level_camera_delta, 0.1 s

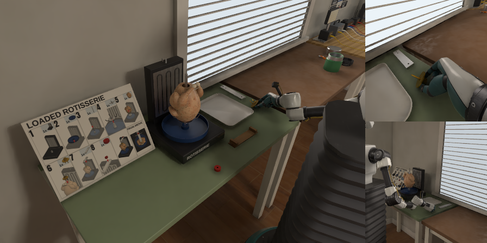R 416 773 1201, -67 69 25, 35 0 94, 10, tips 15 29 125, 15 64 126, 7 43 74, -10 40 66, -22 39 60. Base. Camera 1609, 1 60 80, 100 -1 0

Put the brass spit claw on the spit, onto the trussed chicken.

R500500500500500500490t500503500i500495500m500500500r500500500l500500500 B500500500
